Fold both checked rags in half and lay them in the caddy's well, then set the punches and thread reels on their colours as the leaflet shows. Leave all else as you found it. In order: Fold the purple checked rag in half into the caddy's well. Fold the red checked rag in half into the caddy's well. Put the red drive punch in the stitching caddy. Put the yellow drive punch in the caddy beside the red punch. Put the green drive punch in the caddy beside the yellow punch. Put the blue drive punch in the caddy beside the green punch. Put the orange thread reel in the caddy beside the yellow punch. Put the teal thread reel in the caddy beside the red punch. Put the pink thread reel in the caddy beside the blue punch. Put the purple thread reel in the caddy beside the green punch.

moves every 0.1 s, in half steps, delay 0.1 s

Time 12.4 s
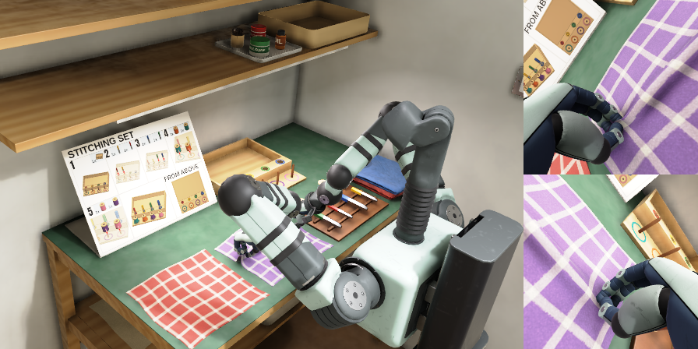C531 R544742574500600500429500570000t514543596i519546602m504547599r492534553e604648580 L511742540500600500571500429000t515459597i519450603m504452601r492466552e503652478

Rt499480508i501510503m501510506r500500503 Lt501492497i500512496m501507498r500500498
Ri502510502m501510505 Lt500497500i500509498m499505500r500500498
Ri501508502 Lt498503502i500507498m499503500r500499498
Rt500495501i501507501m500502501 L502500499500500500500t498504503i500506499m500502501r500499498
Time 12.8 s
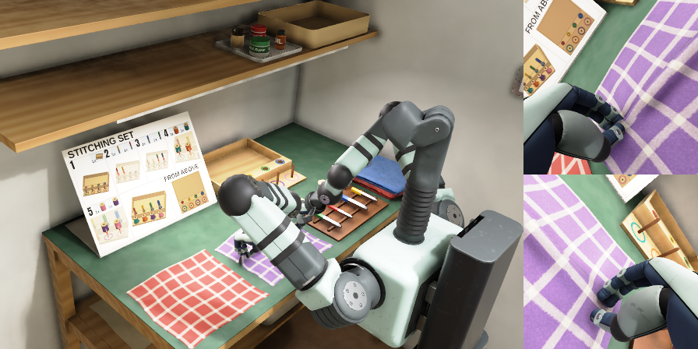C531 R544742574500600500429500570013t513527603i519552604m505554604r492534555e604648581 L511741540499600500571501430000t515460599i519450604m505453603r492466550e503651478

R502500499m500502501 L502500499m500502500
Rt500496501i501505501 Lt499500501i499505499r500499499
Rt500496501m500502501 Lt499498500i499505499m500503499r500499499
hold
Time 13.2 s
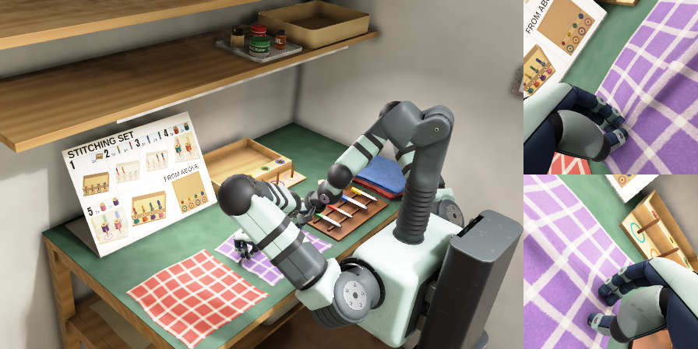C531 R544742574500600500429500570020t513523604i520558605m505555605r492534555e604648580 L510741540499600501571501430000t514464602i519453605m505455604r492464547e503651478

Ri500501501m500502501 Lt499499500r500499499
R500504500 Lt499501500i500503499m500501500
R500506500t500499500i500500501m500501500 Lt499502501m500500501r500500501
Rt500504500i500496500m500496500 Lt499503501i500502500r500501502
Rt500506500i500494499 Lt499503501i500501500m500499500r500501503
Lr500501503
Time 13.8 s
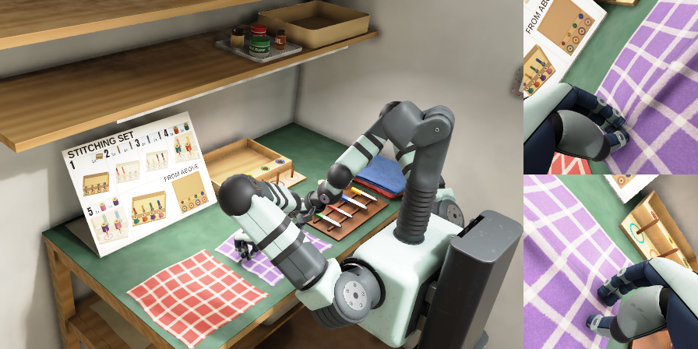C531 R544741574499600500429499570020t512522605i520556606m505554605r492534555e604648581 L511741540499600501571501430000t513467603i519454605m505455605r492464548e503651478

Rt501514496i499491497m500495497 Lr500501503
Rt503529488i497485495m499487494r500500498 Lt500501501r500501503
Rt505536482i497483493m499484492 Lm500500501
Rt504524487i498488495m499490495r500500497 Lt500501501r500500502
